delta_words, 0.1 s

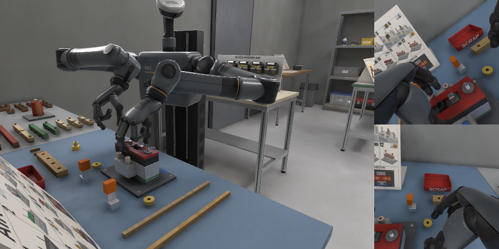R -253 239 754, 25 90 -36, -92 11 -38, 21, tips 17 21 124, 26 72 124, 6 44 75, -13 40 66. L -151 263 652, -6 100 4, 69 1 73, 58, tips 17 -9 124, 27 -84 125, 6 -84 124, -13 -40 67. Base. Camera 375, 0 30 95, 100 0 0

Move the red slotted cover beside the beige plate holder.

R right 4 up 8 away 4 cw 1 close 1t500500500i500499500m500500500r500500499 L left 1 down 10 away 1 tipaway 0 open 1t500500500i500500500m500500500r500500500 B500500500
